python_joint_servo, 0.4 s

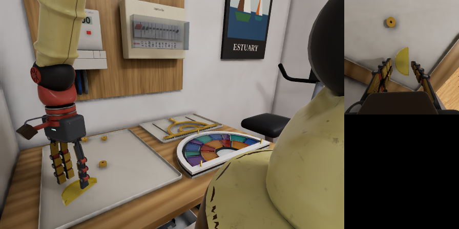R joints -8 20 40 91 0 29 86, 558 75 50, 0 0 -100, -98 -22 0, 60. Torso joints 292. Base. Camera 92 251 361, 57 -76 -30, -80 -60 0
arm.servo_j([-0.142, 0.345, 0.700, 1.586, -0.007, 0.506, 1.500])
arm.gripper.move(0.060)
torso.move(0.292)
base.move(0.000, 0.000, 0.000)

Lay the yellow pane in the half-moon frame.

arm.servo_j([-0.138, 0.368, 0.709, 1.575, 0.010, 0.487, 1.482])
arm.gripper.move(0.042)
